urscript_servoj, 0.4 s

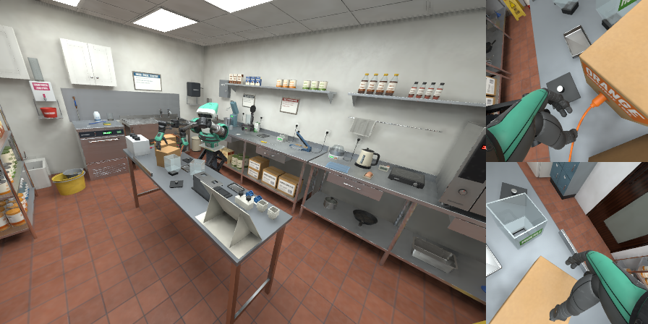R joints 104 11 -84 51 -96 85 -153, 620 -34 1081, -32 -8 -95, 92 23 -33, 90, tips 15 -6 124, 24 99 126, 6 99 126, -10 40 66, -21 39 60. L joints 124 -1 -113 100 -69 79 9, 368 -92 974, 16 -39 -91, 7 -91 40, 31, tips 15 -24 125, 23 -70 125, 7 -70 125, -10 -41 66, -22 -39 60. Torso joints 270. Base. Camera 1564 1535 1679, -77 -50 -38, -57 81 9
servoj([1.8121, 0.1855, -1.4634, 0.8890, -1.6831, 1.4815, -2.6766]) # right
rq_move(16) # right
set_thumb([0.015, -0.006, 0.124]) # right
set_index([0.024, 0.099, 0.126]) # right
set_middle([0.006, 0.099, 0.126]) # right
set_ring([-0.010, 0.040, 0.066]) # right
set_little([-0.021, 0.039, 0.060]) # right
servoj([2.1631, -0.0181, -1.9640, 1.7500, -1.1963, 1.3748, 0.1617]) # left
rq_move(173) # left
set_thumb([0.015, -0.024, 0.125]) # left
set_index([0.023, -0.070, 0.125]) # left
set_middle([0.007, -0.070, 0.125]) # left
set_ring([-0.010, -0.041, 0.066]) # left
set_little([-0.022, -0.039, 0.060]) # left
set_torso([0.270])
set_base([0.000, 0.000, 0.0000])

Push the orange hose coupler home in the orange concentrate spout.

servoj([1.8795, 0.2139, -1.4393, 0.9025, -1.6592, 1.5556, -2.6640]) # right
rq_move(17) # right
set_thumb([0.015, -0.005, 0.124]) # right
servoj([2.2298, 0.0735, -1.9151, 1.8372, -1.1564, 1.4231, 0.1579]) # left
set_middle([0.006, -0.070, 0.125]) # left
set_little([-0.021, -0.039, 0.060]) # left
